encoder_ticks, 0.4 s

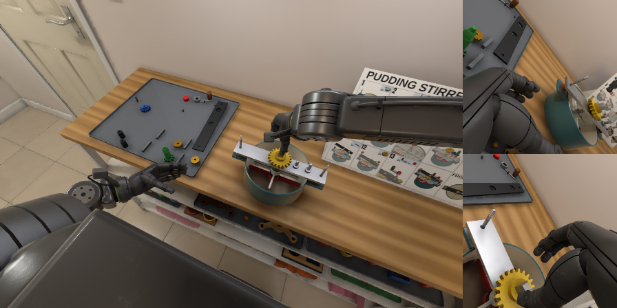R joints 103 19 -108 112 59 -59 77, 468 51 186, 0 -1 -100, 87 50 -1, 46, tips 12 10 105, 20 69 106, 6 69 106, -8 34 55, -18 33 50. L joints -44 13 37 128 103 -59 30, 299 262 127, 29 -96 -4, -89 -29 36, 81, tips 13 10 103, 18 -89 104, 3 -90 105, -11 -90 102, -24 -88 86. Torso joints 777. Base. Camera 119 26 588, 54 24 -81, 41 -91 0
3220,2262,821,3328,2720,1372,2919,46,12,10,105,20,69,106,6,69,106,-8,34,55,-18,33,50,1553,2195,2465,3509,3224,1381,2394,81,13,10,103,18,-89,104,3,-90,105,-11,-90,102,-24,-88,86,777,0,0,2048

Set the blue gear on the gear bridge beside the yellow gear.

3221,2260,821,3325,2723,1371,2917,47,12,9,105,20,69,105,6,69,105,-8,34,55,-18,33,50,1553,2195,2466,3507,3226,1379,2393,81,13,10,103,18,-89,104,3,-90,105,-11,-90,102,-24,-88,86,777,5,63,2050
